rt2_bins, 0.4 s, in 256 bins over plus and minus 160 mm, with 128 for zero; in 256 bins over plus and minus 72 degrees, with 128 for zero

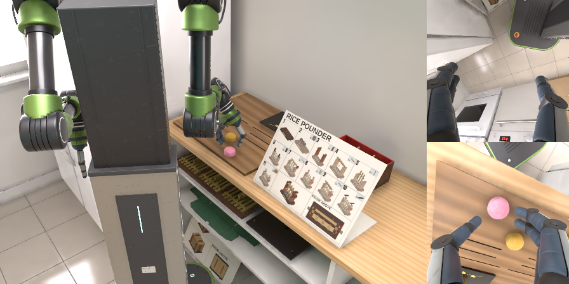R 273 -326 74, -1 0 -100, 47 89 -1, 55, tips 0 -36 145, 12 35 146, -12 35 146. L 144 224 124, 25 1 -97, -97 -5 -25, 126, tips 0 75 145, 12 -74 147, -12 -74 147. Base. Camera -1080 -183 987, 83 -5 -56, -7 -100 -2

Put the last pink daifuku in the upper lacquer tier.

0 128 128 128 128 128 128 144 128 128 128 128 128 128 128 128 128 128 128 128 128 128 128 0 128 128 128 128 128 128 128 128 128 128 128 128
